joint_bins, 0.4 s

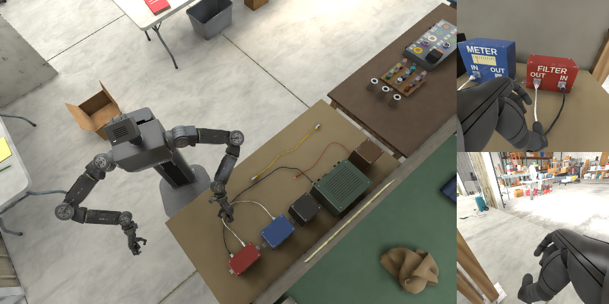R joints 70 63 -106 126 0 -64 157, 502 -200 112, 50 50 -71, 71 -71 0, 20, tips 13 17 91, 14 62 91, 5 36 63, -8 34 55, -18 33 50. L joints 11 67 -38 121 6 -49 127, 507 278 104, 49 -50 -71, -71 -70 0, 19, tips 13 -17 90, 14 -61 92, 6 -36 62, -8 -33 55, -18 -32 49. Torso joints 799. Base. Camera 836 362 1674, -42 4 -91, 32 94 -10

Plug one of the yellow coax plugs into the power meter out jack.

128 128 128 128 128 128 128 65 128 128 128 128 128 128 128 128 128 128 128 128 128 128 128 106 163 138 87 138 204 133 61 128 128 128 128 128 128 128 128 128 128 128 128 128 128 128 128 128 128 128
